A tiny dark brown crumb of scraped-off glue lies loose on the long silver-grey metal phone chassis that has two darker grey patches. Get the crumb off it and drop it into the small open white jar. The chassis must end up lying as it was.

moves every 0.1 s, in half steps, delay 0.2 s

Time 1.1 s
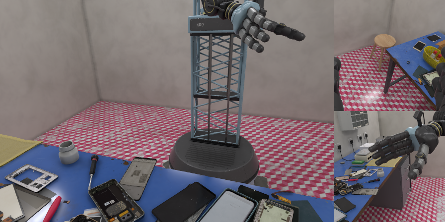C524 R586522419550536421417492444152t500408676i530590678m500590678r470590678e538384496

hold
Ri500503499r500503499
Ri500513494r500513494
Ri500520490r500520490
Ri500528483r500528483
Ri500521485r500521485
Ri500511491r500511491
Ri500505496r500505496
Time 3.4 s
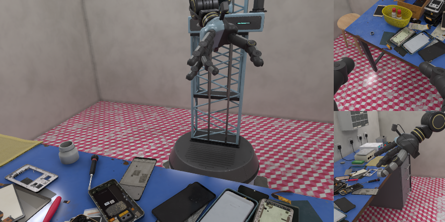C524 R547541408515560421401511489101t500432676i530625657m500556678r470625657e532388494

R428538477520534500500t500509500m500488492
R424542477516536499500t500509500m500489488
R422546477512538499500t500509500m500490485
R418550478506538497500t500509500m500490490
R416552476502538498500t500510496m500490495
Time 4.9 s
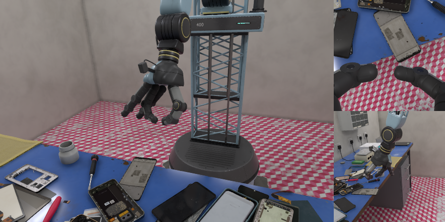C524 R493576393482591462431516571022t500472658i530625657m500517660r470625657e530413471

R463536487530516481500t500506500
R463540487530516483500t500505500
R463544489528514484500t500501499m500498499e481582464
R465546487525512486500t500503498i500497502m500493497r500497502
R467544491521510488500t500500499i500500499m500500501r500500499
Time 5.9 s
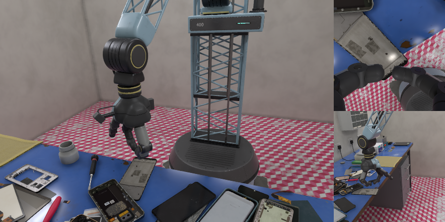C524 R478595388500600500449500586012t500481658i530625656m500516660r470625656e524444458

R500500500
hold
R500502498
R500510496
R499520494
R499524494
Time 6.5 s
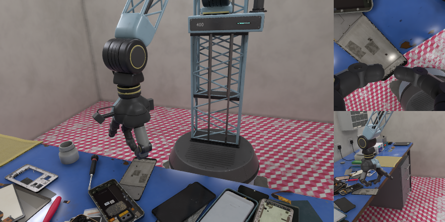C524 R478595388500600500449500586013t500480658i530625657m500517660r470625657e524445457

R499528494
R498528496
R500526498
R500520498
R500518498
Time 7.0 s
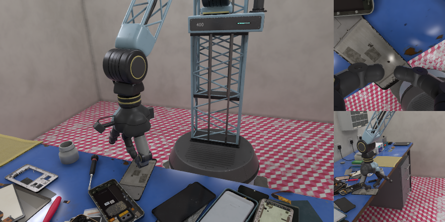C524 R478602387500600500449500586013t500480658i530625657m500517660r470625657e523452456

R500514498
R500510500
hold
R500504502t500502500m500498500
Rt500505500m500495500
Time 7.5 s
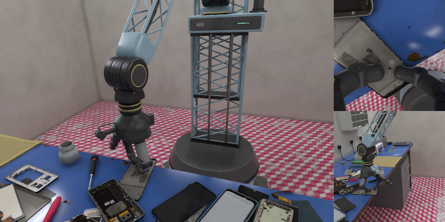C524 R478605386500600500449500586013t500481658i530625657m500517660r470625657e523454455

hold
Rt500504500m500495500
Rt500503500m500495500
Rt500503500
Rt500503501m500496501
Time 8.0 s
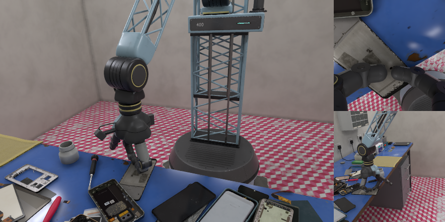C524 R478605386500600500449500586003t500485657i530625657m500511660r470625657e523454455

Rt500504501
hold
Rt500501499i500499501m500497498r500499501
Rt500502497i500496503m500493496r500496503
Rt500505496i500492507m500490494r500492507
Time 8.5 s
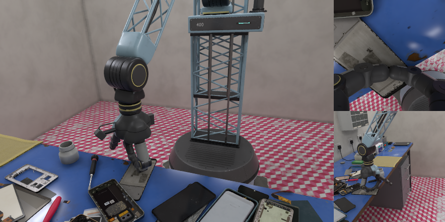C524 R478605386500600500449500586000t500488658i530625657m500508661r470625657e523454455

R500502502i500493506r500493506
R500496502i500492506r500492506
R500488502i500492506r500492506
R500482500i500492506r500492506
R502476500i500492505r500492505
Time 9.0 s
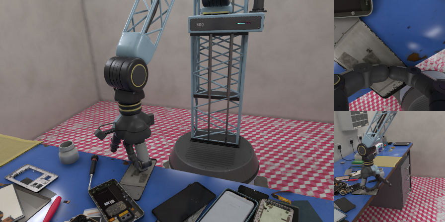C524 R478605386500600500449500586000t500488658i530615665m500508660r470615665e523454456

R500476500
R500474500
R500478500i500494503r500494503
R500480500i500493504r500493504
R500488500
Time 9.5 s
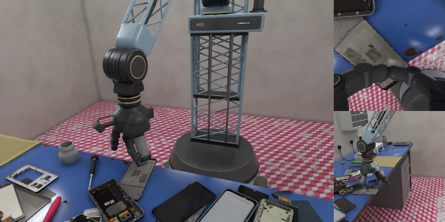C524 R478599387500600500449500586000t500488658i530606671m500508660r470606671e524449456

Ri500495503r500495503
hold
hold
R496494500497500506500
R488488501493500513500
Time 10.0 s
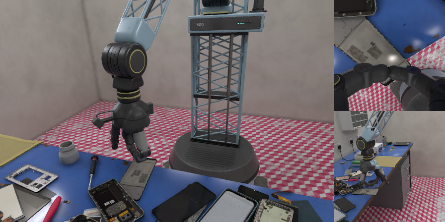C524 R478597386500600500449500586000t500488658i530597676m500508660r470597676e524448457

R478478502488500521500
R465472507486500527500
R451470510481500528500
R440470515481500532500
R430474522481500532500
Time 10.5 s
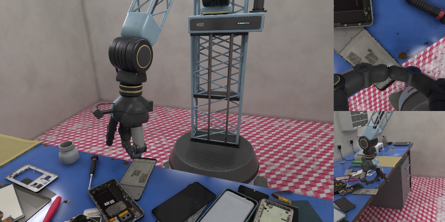C524 R472593387484598491449500586000t500488658i530597676m500508660r470597676e531439457

R424476523481500532500
R411482530481500532500
R405488532481500534500
R402494535483500533500
R405502534483500531500
